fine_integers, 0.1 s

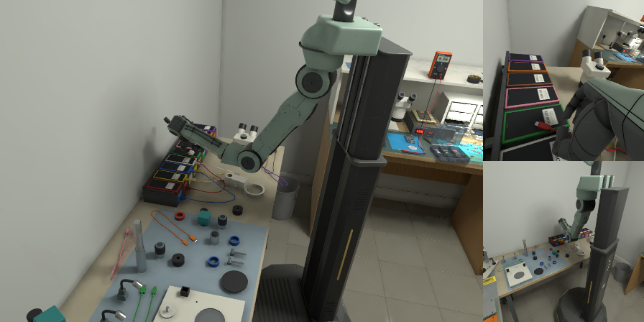R 501 -403 868, 19 -28 -94, -82 -58 1, 6, tips 22 38 129, 24 74 131, 8 52 89, -13 49 79. Base. Camera 456 1127 1745, -11 -85 -52, -99 9 6
50117,-40342,86762,26144,-13497,4506,578,2192,3843,12901,2371,7425,13050,786,5237,8905,-1327,4856,7949,0,0,0

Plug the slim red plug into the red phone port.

50259,-40479,86536,26256,-13343,4585,628,2179,3876,12891,2339,7456,13033,775,5264,8884,-1332,4842,7893,27,0,4
